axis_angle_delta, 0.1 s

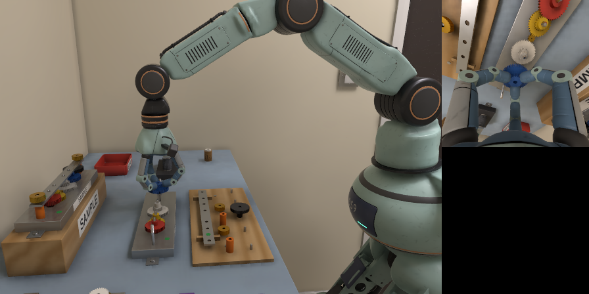R 602 55 922, 0 0 -100, 100 -1 0, 17, tips 0 -17 132, 14 8 132, -14 7 131. Base. Camera 507 792 1236, -7 -96 -28, -100 7 1

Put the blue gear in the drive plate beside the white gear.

position: 0.0 0.0 -0.5; gripper: 0.2; thumb: 0.0 0.4 -0.2; index: -0.6 -0.4 -0.4; middle: 0.6 -0.3 -0.4
